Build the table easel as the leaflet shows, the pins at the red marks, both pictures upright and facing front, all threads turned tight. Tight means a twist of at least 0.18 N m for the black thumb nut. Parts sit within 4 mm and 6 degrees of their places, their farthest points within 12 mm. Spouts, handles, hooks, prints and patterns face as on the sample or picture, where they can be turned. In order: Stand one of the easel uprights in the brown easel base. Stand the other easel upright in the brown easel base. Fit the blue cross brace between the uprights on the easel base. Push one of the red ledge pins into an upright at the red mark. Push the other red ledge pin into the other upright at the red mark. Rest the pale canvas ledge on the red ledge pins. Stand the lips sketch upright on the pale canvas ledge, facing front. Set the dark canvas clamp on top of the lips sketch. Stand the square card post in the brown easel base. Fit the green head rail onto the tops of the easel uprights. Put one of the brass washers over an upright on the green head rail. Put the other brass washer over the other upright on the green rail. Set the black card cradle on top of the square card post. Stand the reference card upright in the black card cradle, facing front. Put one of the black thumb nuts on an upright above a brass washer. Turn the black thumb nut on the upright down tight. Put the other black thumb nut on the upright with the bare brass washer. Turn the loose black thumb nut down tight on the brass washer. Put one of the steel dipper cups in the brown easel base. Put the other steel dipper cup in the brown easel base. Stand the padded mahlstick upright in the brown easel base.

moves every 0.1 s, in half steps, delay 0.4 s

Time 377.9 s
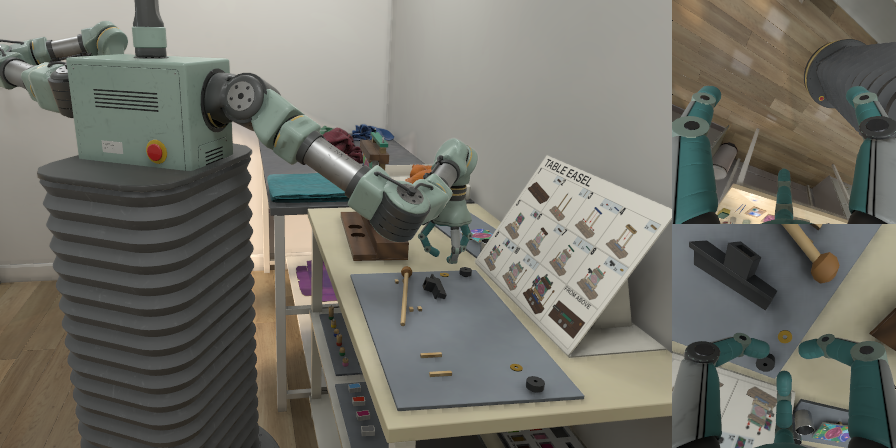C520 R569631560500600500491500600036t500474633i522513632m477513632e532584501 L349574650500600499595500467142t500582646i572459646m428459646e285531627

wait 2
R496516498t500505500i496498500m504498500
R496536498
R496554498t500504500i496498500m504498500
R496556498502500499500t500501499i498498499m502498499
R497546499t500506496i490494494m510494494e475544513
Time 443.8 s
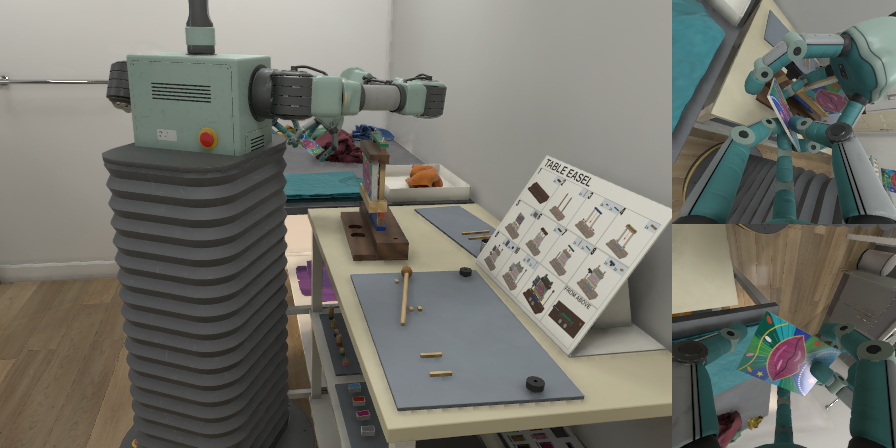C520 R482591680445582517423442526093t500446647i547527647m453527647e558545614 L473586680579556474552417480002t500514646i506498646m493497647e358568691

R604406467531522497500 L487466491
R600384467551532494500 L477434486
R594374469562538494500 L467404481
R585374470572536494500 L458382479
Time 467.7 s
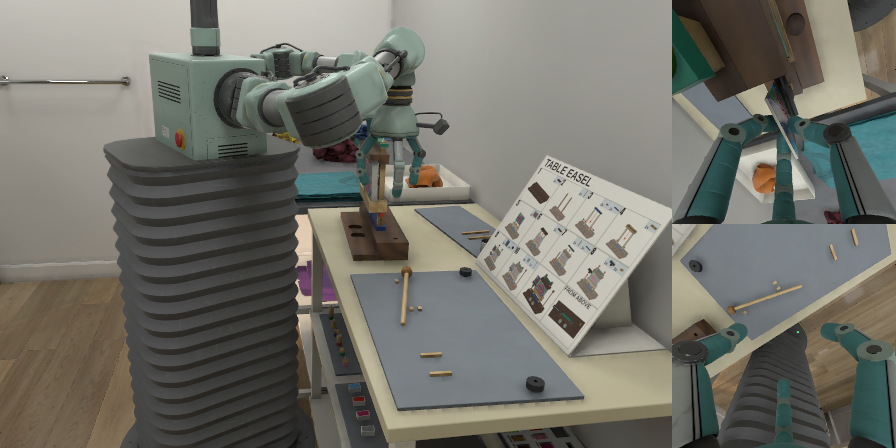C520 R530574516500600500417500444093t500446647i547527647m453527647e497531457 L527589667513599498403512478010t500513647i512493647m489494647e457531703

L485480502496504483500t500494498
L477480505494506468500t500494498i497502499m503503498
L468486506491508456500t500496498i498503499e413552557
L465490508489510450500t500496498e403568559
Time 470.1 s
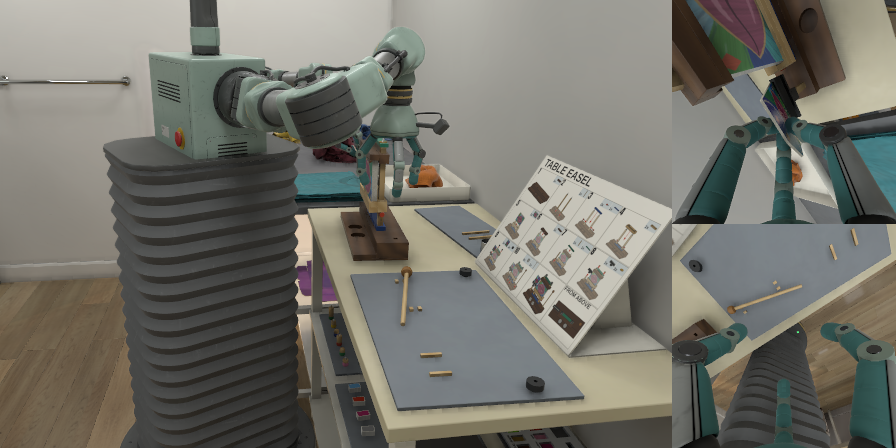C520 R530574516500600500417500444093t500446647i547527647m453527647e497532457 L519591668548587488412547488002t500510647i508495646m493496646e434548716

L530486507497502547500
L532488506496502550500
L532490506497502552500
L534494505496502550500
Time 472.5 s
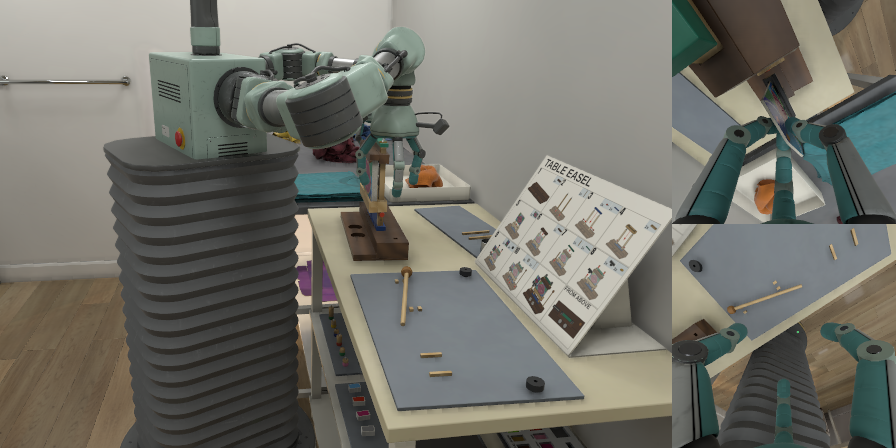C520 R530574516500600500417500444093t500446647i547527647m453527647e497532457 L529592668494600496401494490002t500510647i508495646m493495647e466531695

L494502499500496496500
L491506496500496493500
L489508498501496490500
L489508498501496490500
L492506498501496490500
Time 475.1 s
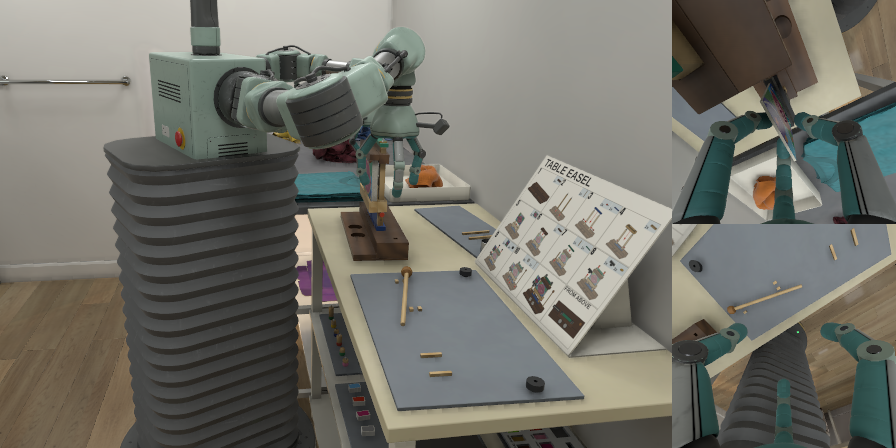C520 R530574516500600500417500444093t500446647i547527647m453527647e497532457 L528594667502600496401501486028t500522647i519489647m481489646e463532699

R522524524500478500500t500512500i490495500m510495500 L497470499
R548552545500454500500t500512500i490495500m510494500 L497450499
R571574564500430500500t500512500i489494500m510494500 L496436500498498501500
R588592579500408500500t500512500i489494500m511494500 L488412503498496501500
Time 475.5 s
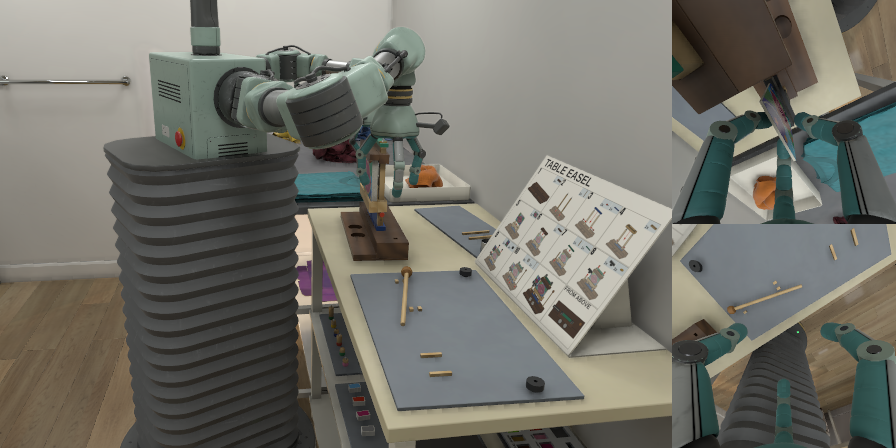C520 R530574516500600500417500444093t500446647i547527647m453527647e497532457 L528594667502600496401501486029t500522647i519489647m480489647e463532699

R595600586500392500500t500505500i490494500m510495500 L473394506497490499500
R597602590501384497500t500505500i495497500m505497500 L433396514494476499500
R597602590501378497500t500504499i496498499m504497499 L392414524492462498500
R596602588501376497500t500512496i488493495m512493495 L357444536490448499500
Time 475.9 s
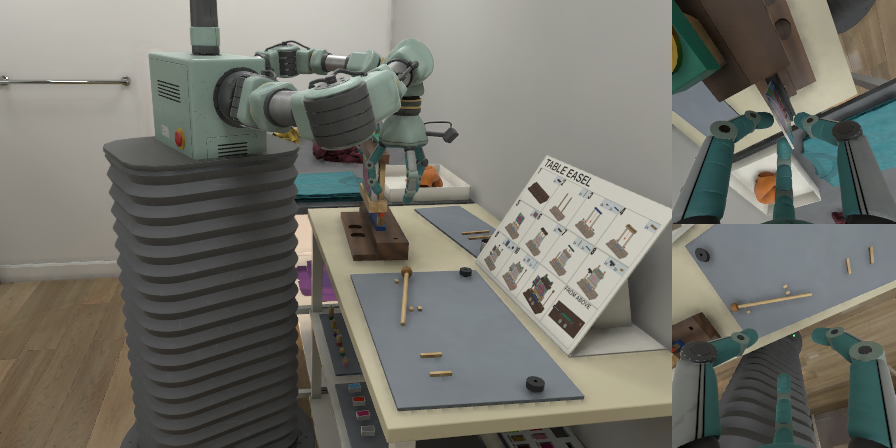C520 R536580522500600500430500429067t500460647i536521647m464521647e505533460 L528588667502600496401501486029t500522647i519489647m480489647e462528698

R596602591501376497500t500501500i499500500m501500500 L341470544490442499500e352474573
R596602588502380499500t500497501 L337490549492438503500e346490567
R597600585502388499500 L337504549493438504500
R589590576501404497500 L340512550495436508500
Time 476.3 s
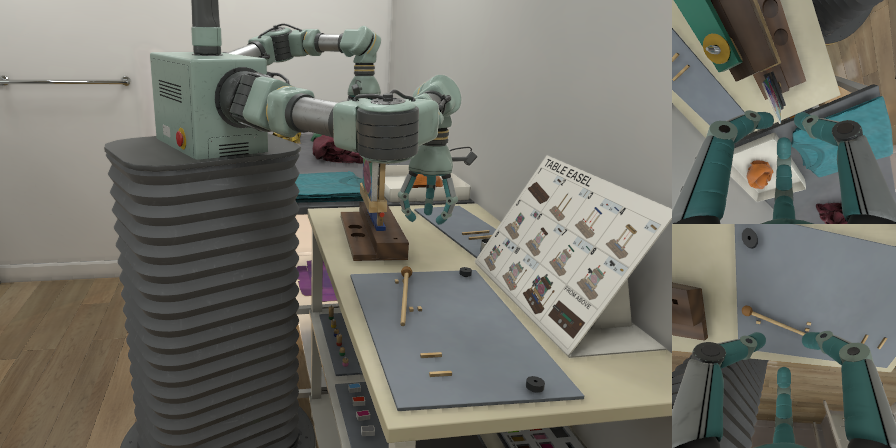C520 R553598536499600500485500401047t500469647i528516647m472516647e523542472 L520573669503600494403501475029t500522647i519489647m480489647e454516702

R575576566501424497500 L341516551497436507500
R554552548501446497500 L340518554501436509500
R535532532501466497500 L340518554503436508500
R518516517501482497500 L342518553505436511500
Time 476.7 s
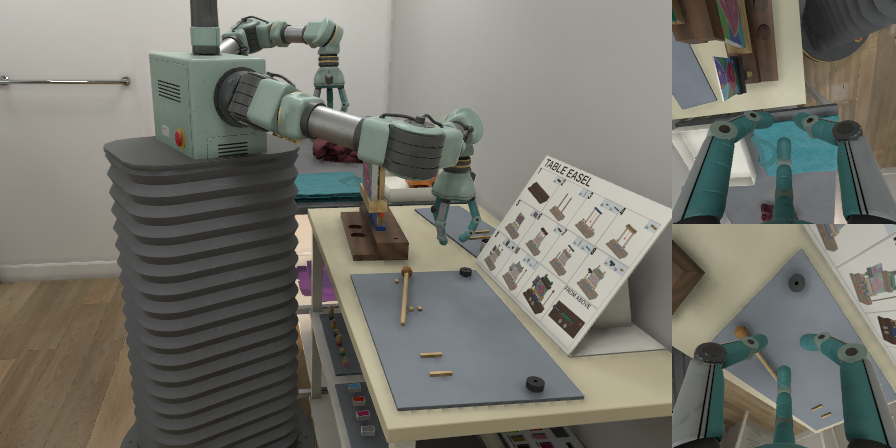C520 R569615550499600500550501414044t500470646i526515646m474515647e536552488 L495569677505599491416500445029t500522647i519489647m480489647e429512714

L348514552506438510500
R501500502 L366508547508444509500
L388504540508452509500
L419500530507466507500
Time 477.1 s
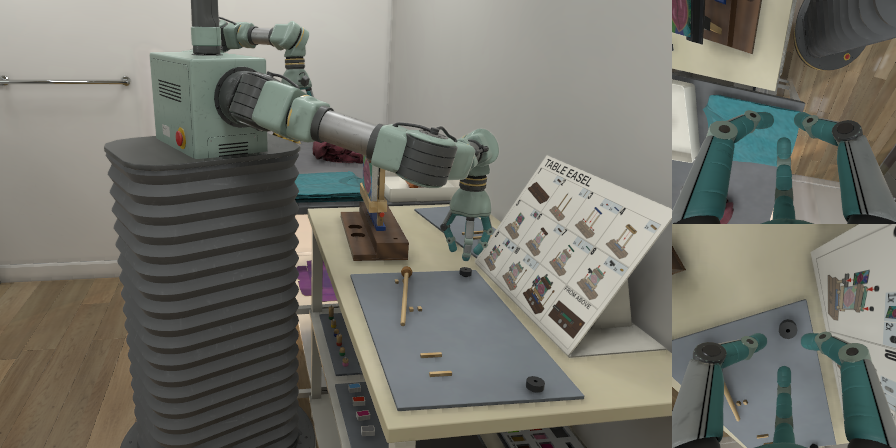C520 R580626559499600500578500437045t500469646i526516647m474516647e542558500 L470572686505600493441497419029t500522647i519489647m480489647e402514718

L446498520506476506500
L471496511
L486496504
hold
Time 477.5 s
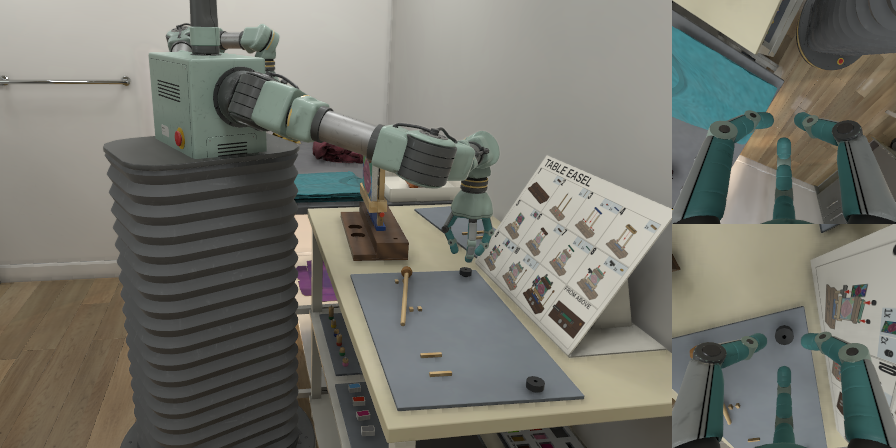C520 R581627560500600500580500440045t500469646i526516647m474516647e542559501 L447574694502600497471498404029t500522647i519489647m480489647e379520717

hold
hold
hold
hold
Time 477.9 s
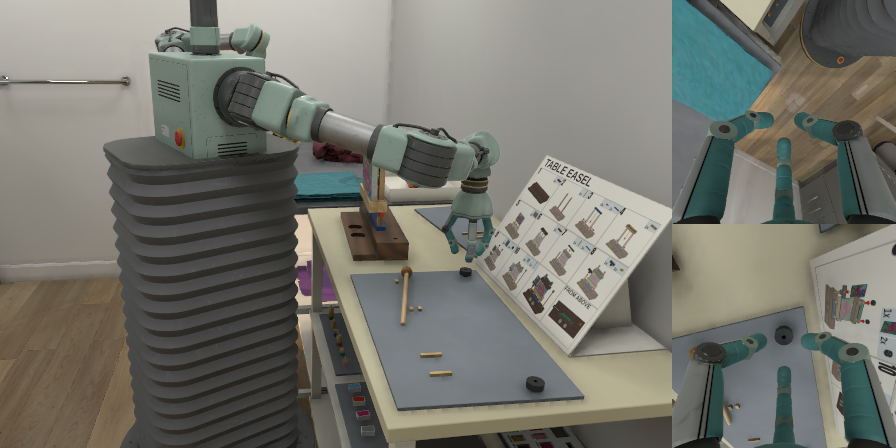C520 R581627560500600500580500440045t500469646i526516647m474516647e543559501 L441574697500600500481500402029t500522647i519489647m480489647e373522716

R499496498 L499496498
R501496497
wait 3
R497514499
R496530498
R496548498
R496554498
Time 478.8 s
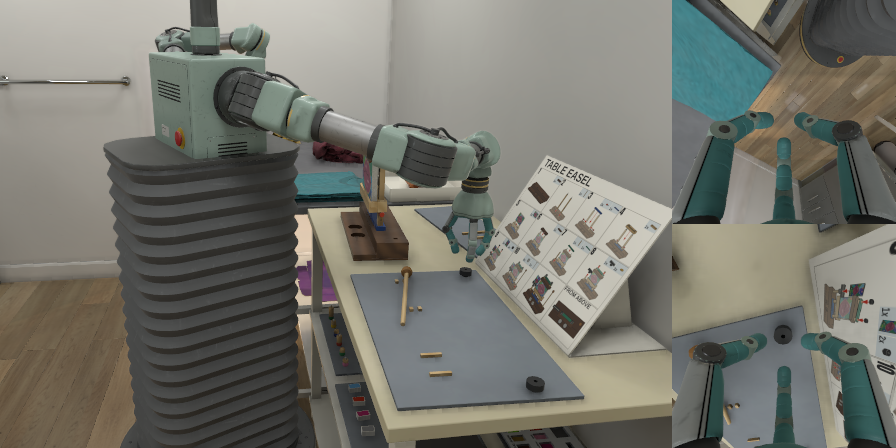C520 R581627560500600500580500440045t500469646i526516647m474516647e542559501 L441574697500600500481500402029t500522647i519489647m480489647e373522716

R497548499
R497536499
R499520498
hold
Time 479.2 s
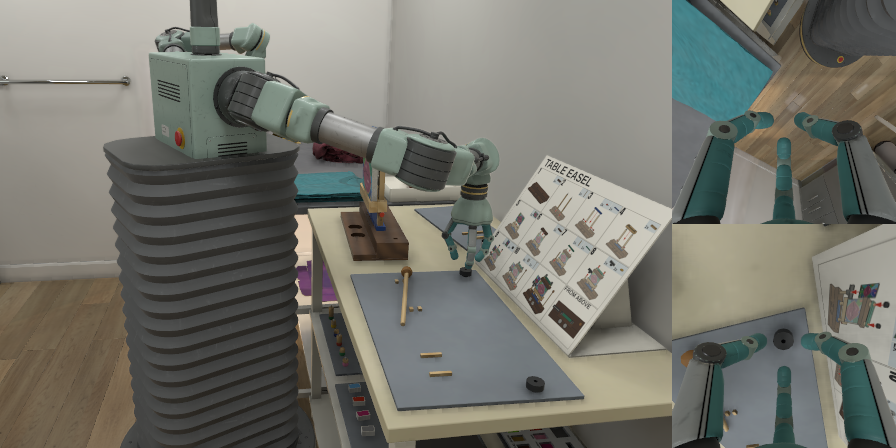C520 R581632560500600500580500440045t500469646i526516647m474516647e542560501 L441574697500600500481500402029t500522647i519489647m480489647e373522716

hold
R497498499
hold
hold
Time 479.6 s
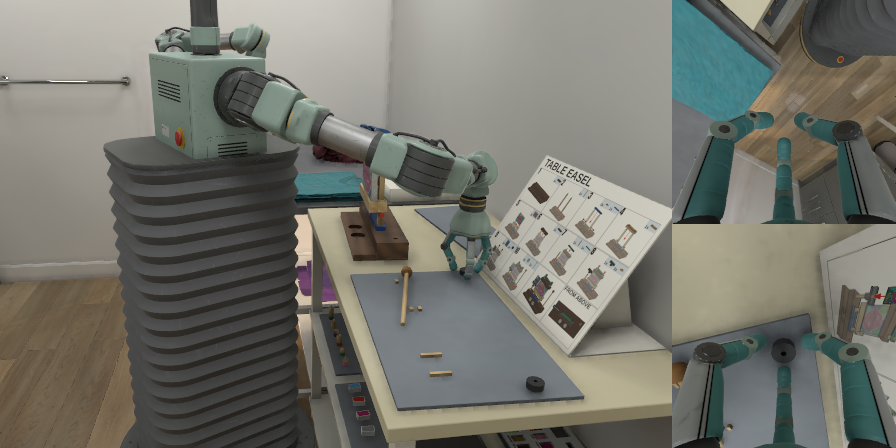C520 R581638559500600500580500440045t500469646i526516647m474516647e542564502 L441574697500600500481500402029t500522647i519489647m480489647e373522716

Rt500508500i493496500m507495500
Rt500511500i490494500m511494500
Rt500511500i490494500m511493500
Rt500501500i498498499m503498499
Rt500504498i494496497m506497497
Rt500509496i489493494m511494494
Rt500511495i486492493m513493493
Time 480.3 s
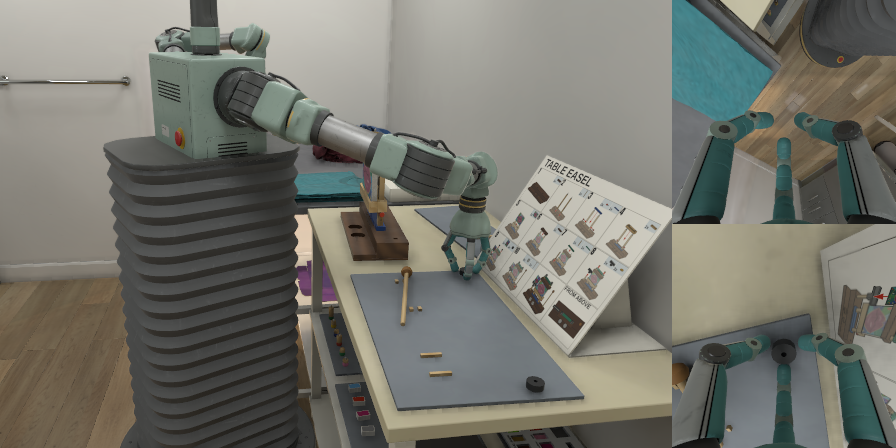C520 R581638560500600500580500440033t500476646i521513647m479512647e542564502 L441574697500600500481500402029t500522647i519489647m480489647e373522716

Rm512493494
hold
hold
R500486500
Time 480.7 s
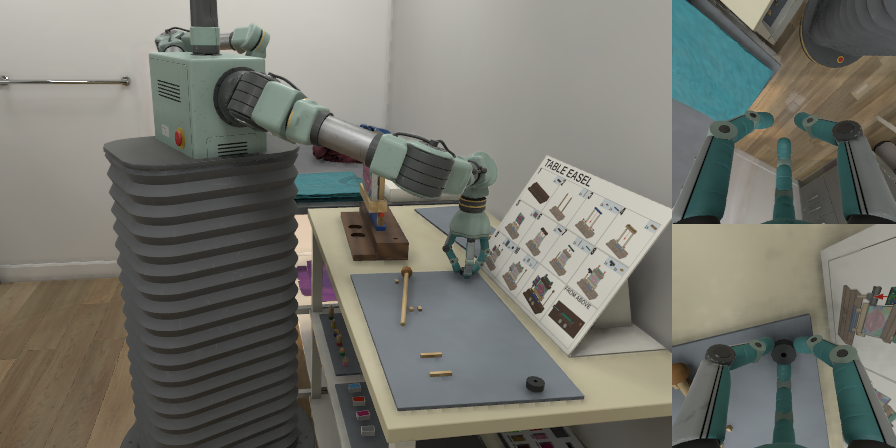C520 R581638560500600500580500440025t500479646i518510646m483510646e542564502 L441574697500600500481500402029t500522647i519489647m480489647e373522716

R500472500
R500450500
R497436499
R499438498
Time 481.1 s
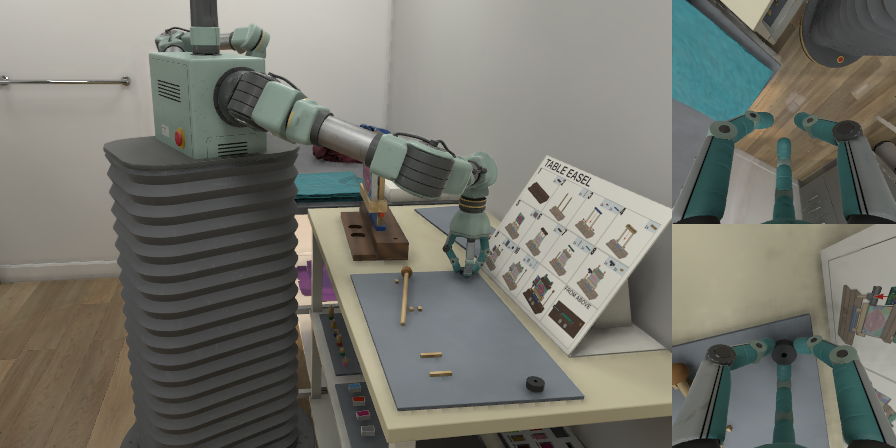C520 R581638560500600500580500440024t500480646i518511646m484509646e542564502 L441574697500600500481500402029t500522647i519489647m480489647e373522716

R499450498
R499470498
hold
L499498498
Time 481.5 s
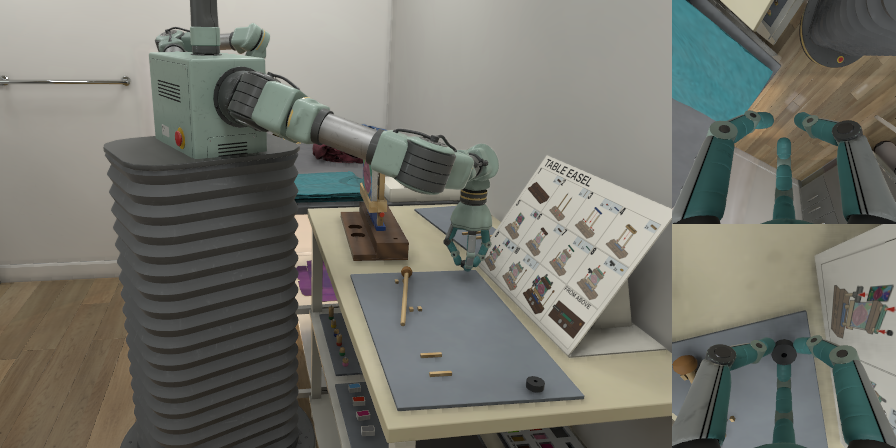C520 R581632560500600500580500440024t500480646i518511646m484509646e542561502 L441574697500600500481500402029t500522647i519489647m480489647e373522716

hold
hold
Ri488491493 B499499503
B497497512
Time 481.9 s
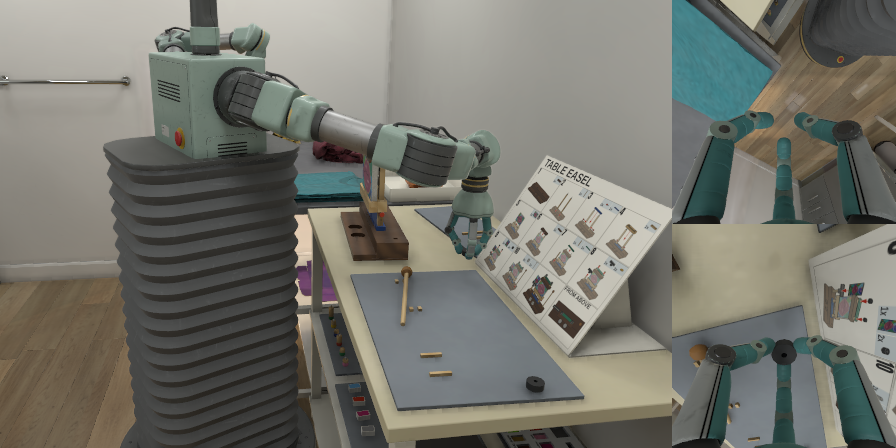C520 R581626560500600500580500440024t500480646i518511646m484509646e543558501 L441574697500600500481500402029t500522647i519489647m480489647e373522716

B494493525
B490489539
B486485552
B484482563
B482480572
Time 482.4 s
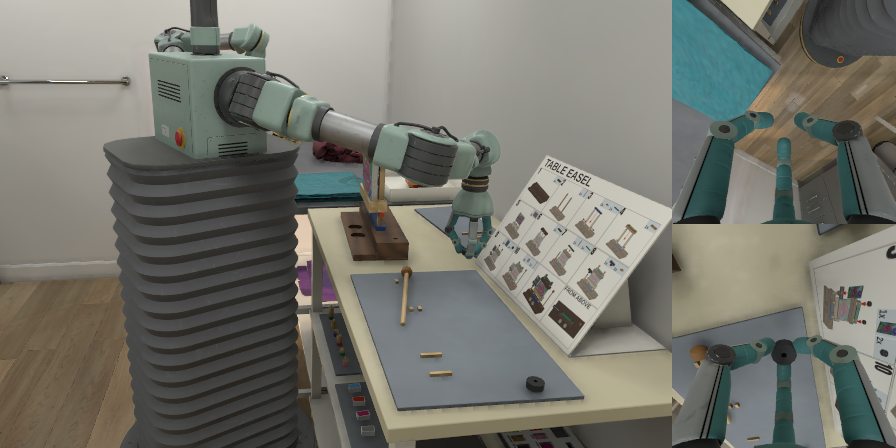C520 R581626561500600500581500441024t500480646i518510646m484509646e543558502 L439574697500600500482500402029t500522647i519489647m480489647e372522715

B481478578
B480477582
B480476583
B480477582
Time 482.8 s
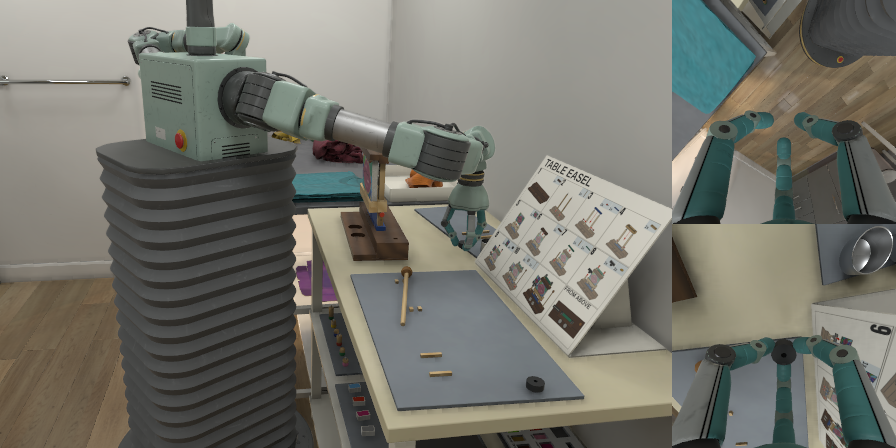C520 R581626575500600500588500452024t500480646i518510646m484509646e552558511 L423574691500600500495500400029t500522647i519489647m480489647e353522700

B480478578
B482480572
B484482563
B487485552
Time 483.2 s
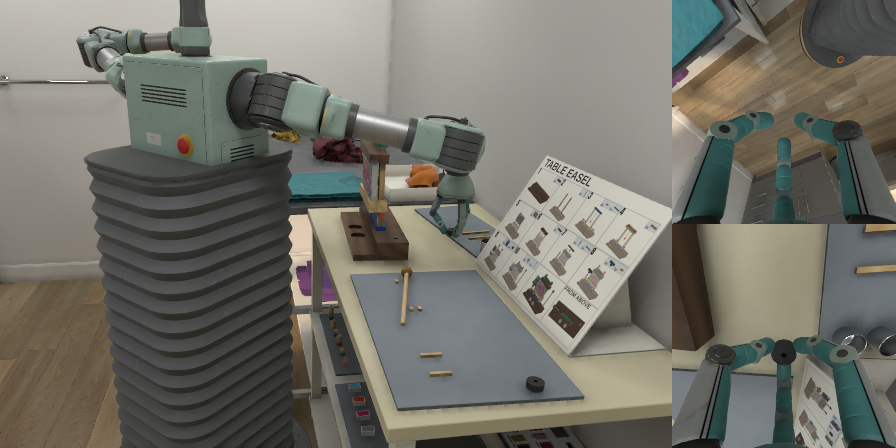C520 R578626598500600500596500472024t500480646i518510646m484509646e563558529 L398574676500600500517500401029t500522647i519489647m480489647e328522670

B490489540
B493493527
B497497513
Rt500510496i488491494m510494495
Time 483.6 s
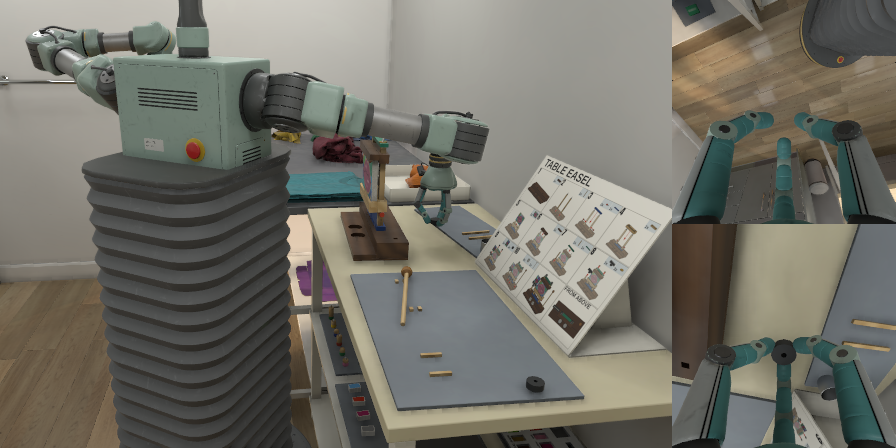C520 R570626617500600500600500492024t500480646i518510646m484509646e569558547 L378574658500600500537500407029t500522647i519489647m480489647e311522638

hold
hold
hold
hold
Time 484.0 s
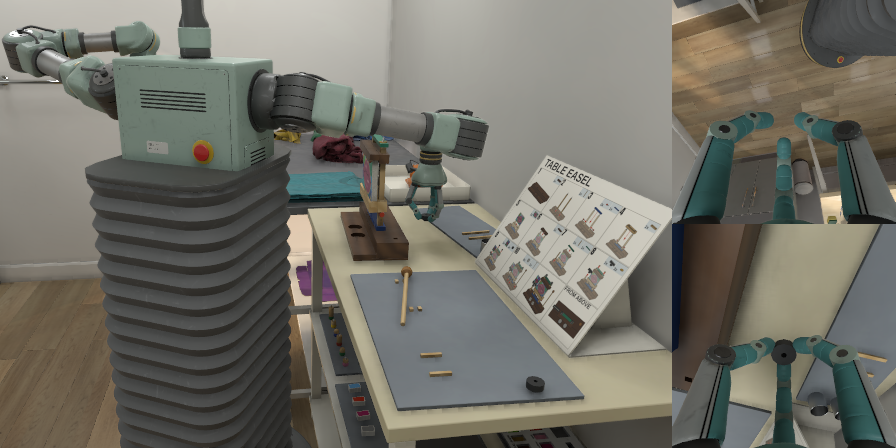C520 R566626625500600500600500501024t500480646i518510646m484509646e571558555 L371574649500600500544500410029t500522647i519489647m480489647e306522624

R499480503
R497458514503498501500
R493418530507490503500
R487384539509480504500
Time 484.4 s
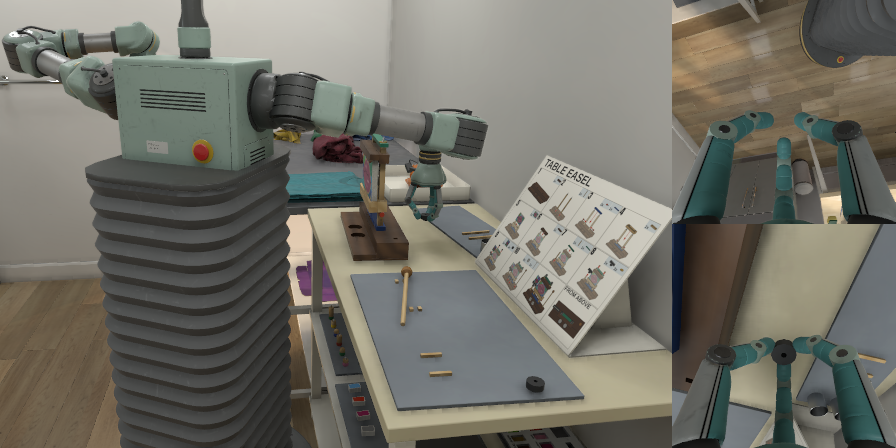C520 R566626625500600500600500500024t500480646i518510646m484509646e571558555 L371574650500600500544500410029t500522647i519489647m480489647e306522624

R477356543510470505500
R468342539511464502500
R455340533510458501500
R444340528509452499500
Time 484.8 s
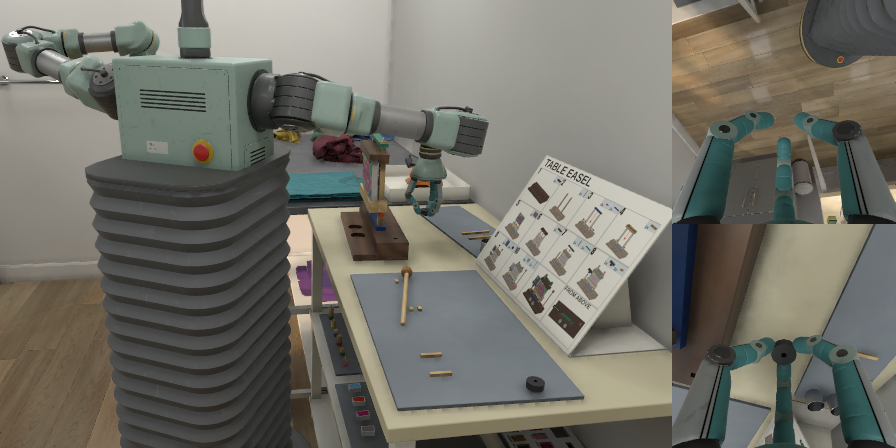C520 R566621627500600501600500502024t500480646i518510646m484509646e571556556 L371574649500600500544500410029t500522647i519489647m480489647e306522624

R432344524506446498500
R420350520503442498500
R406360520500438496500
R396376519496434493500
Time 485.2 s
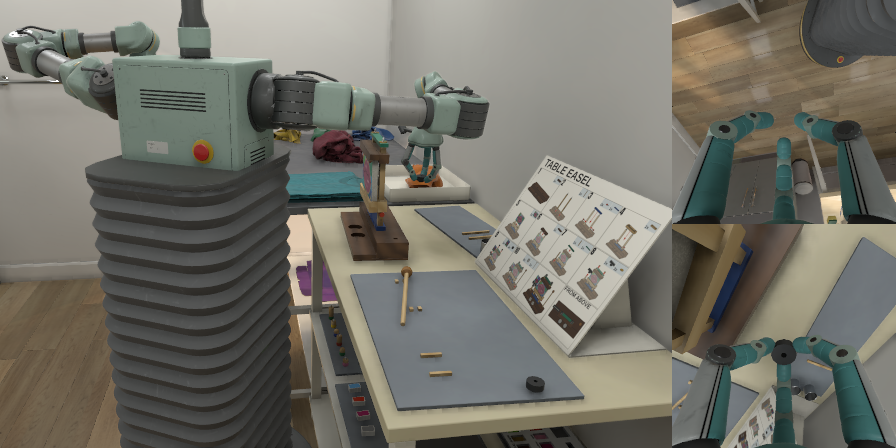C520 R562597634497600507598501520024t500480646i518510646m484509646e571546560 L371574650500600500544500410029t500522647i519489647m480489647e306522624

R394402523492436491500
R402432524487442491500
R422462523489456493500e455460571
R446484520491470496500
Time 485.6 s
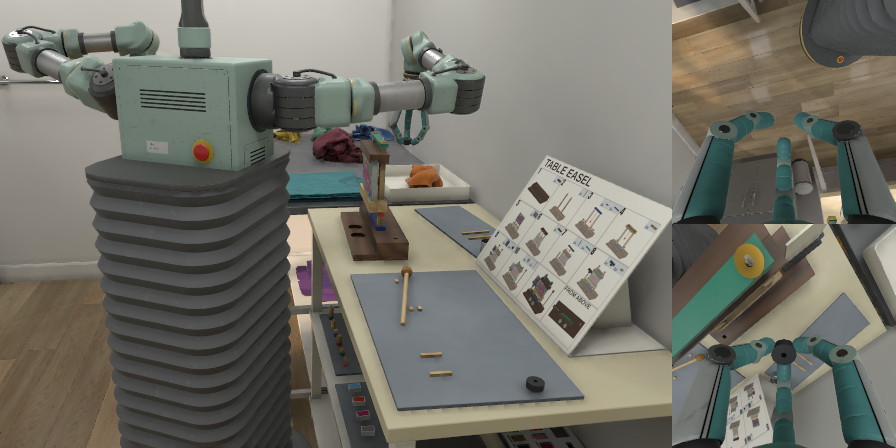C520 R550573638496600509587499549024t500480646i518510646m484509646e569533567 L371574650500600500544500410029t500522647i519489647m480489647e306522624

R471494511
hold
R498498497500498500500
hold
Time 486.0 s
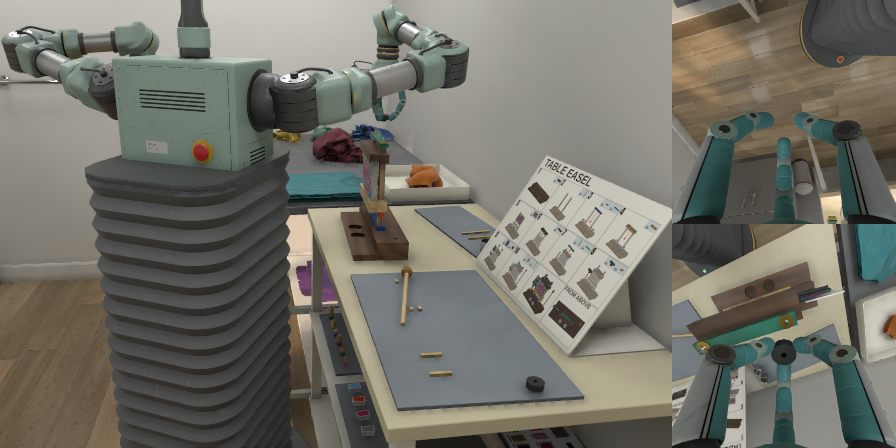C520 R534560643499600502565499576024t500480646i518510646m484509646e562521579 L371574650500600500544500410029t500522647i519489647m480489647e306522624

hold
hold
hold
hold
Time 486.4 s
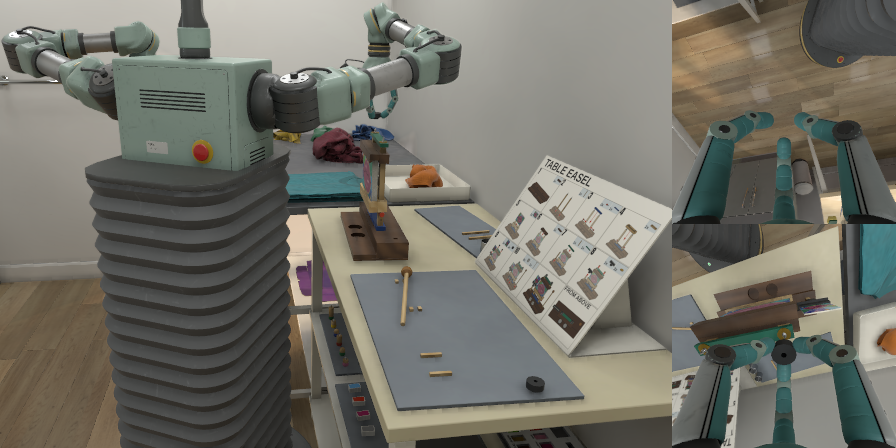C520 R530560644500600500560500580024t500480646i518510646m484509646e560520583 L371574650500600500544500410029t500522647i519489647m480489647e306522624

hold
hold
R502498499
Rt501511495i488492494
hold
R501498497
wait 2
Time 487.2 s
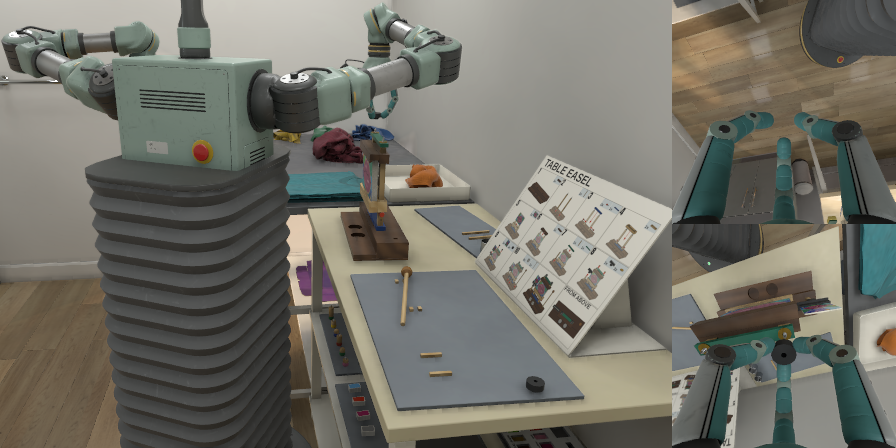C520 R530560644500600500560500580024t500480646i518510646m484509646e560520583 L371574650500600500544500410029t500522647i519489647m480489647e306522624

R500510496500490500500
R499522498500480500500
R499528498500474500500t501511495m509493496
R499526498500476500500
R499520498
R501516497
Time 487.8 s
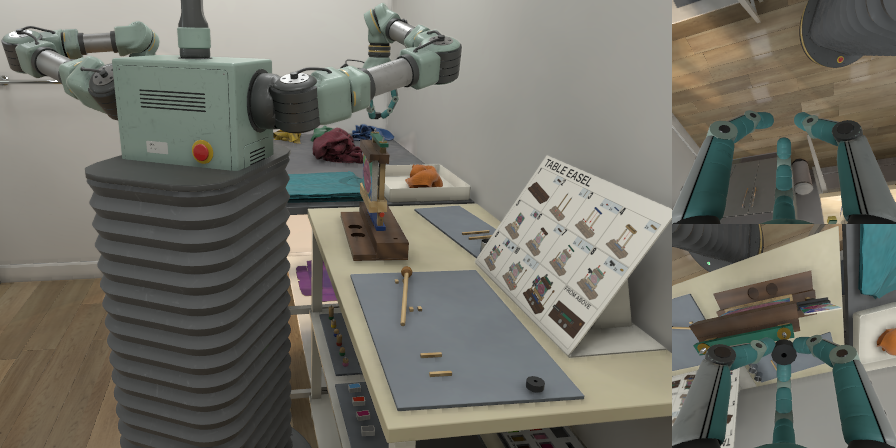C520 R530560644500600500560500580024t500480646i518510646m483509646e560520583 L371574650500600500544500410029t500522647i519489647m480489647e306522624

R501514497
R501514497m511494495
R501514497
R501512497
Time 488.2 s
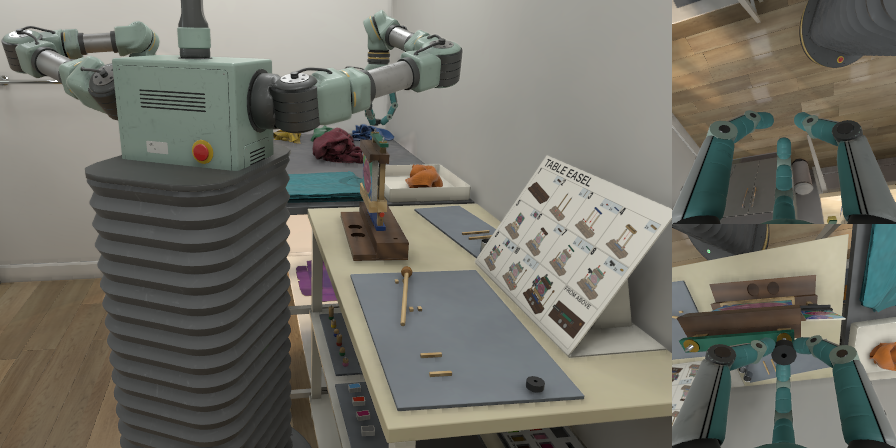C520 R530565645500600500548500587024t500480645i517510646m483509646e560522583 L371574650500600500544500410029t500522647i519489647m480489647e306522624

R501508497
hold
hold
R501502497500548500500i488490493m512494494
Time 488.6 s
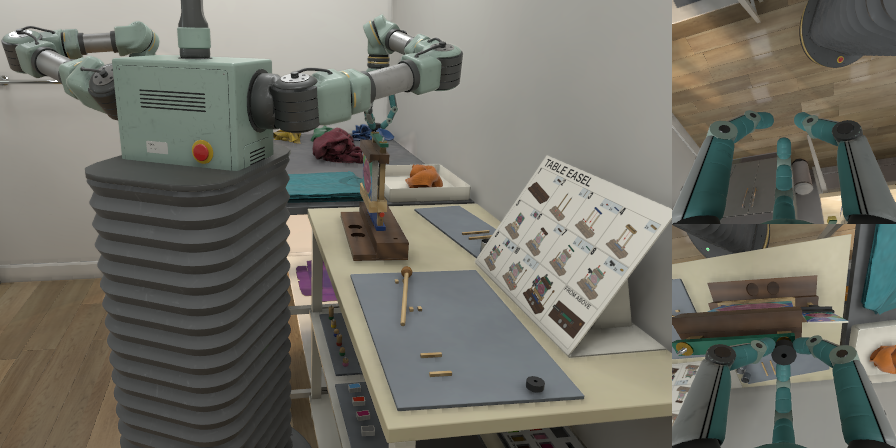C520 R530567645500600500548500588024t500480645i517510646m483509646e561524583 L371574650500600500544500410029t500522647i519489647m480489647e306522624

R501502497500598500500
R501502497500642500500e499532510
R501502497500656500500
R501502497500660500500t501511495i486493493m509491495
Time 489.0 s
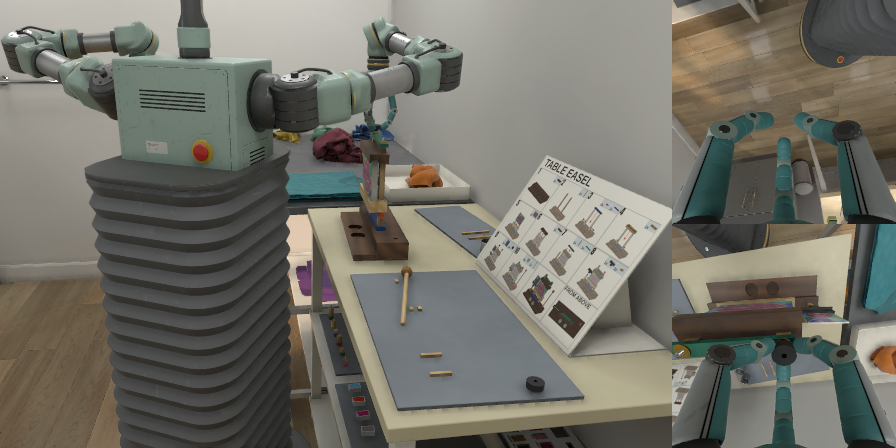C520 R530568645500600500548500588024t500480645i517510646m483509646e561525583 L371574650500600500544500410029t500522647i519489647m480489647e306522624

R501502497500662500500e495536515
R501500497500662500500
R501500497500660500500
R501500497500656500500t501512495i485494493
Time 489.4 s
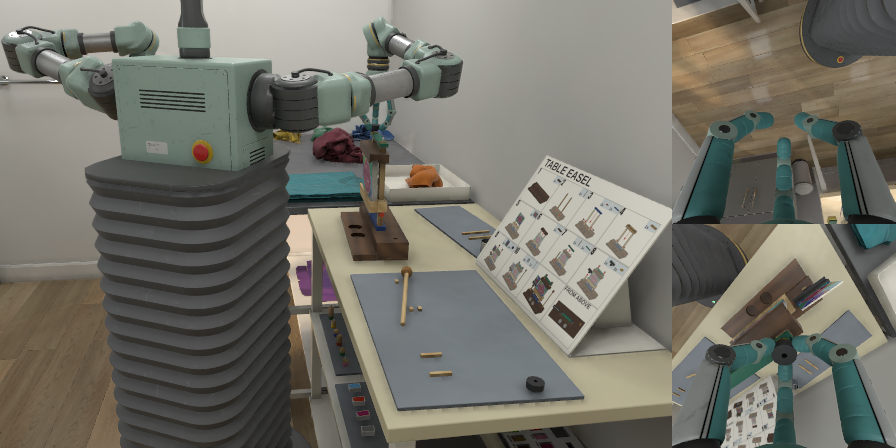C520 R530568645500600500594500534023t500480645i519508646m485511646e561528584 L371574650500600500544500410029t500522647i519489647m480489647e306522624

R501502497500652500500e497520507
R501500497500650500500
R500500496500648500500e498504504
R500500496500646500500
